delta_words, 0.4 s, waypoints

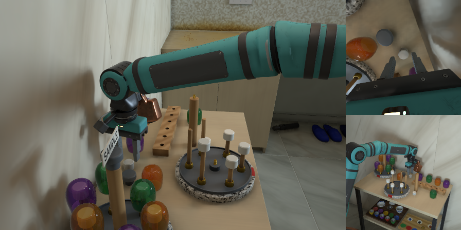R -126 488 668, 0 100 0, -93 0 36, 44. Camera 1316, 0 47 88, 100 0 0

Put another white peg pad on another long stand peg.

R left 1 down 32 tipaway 0
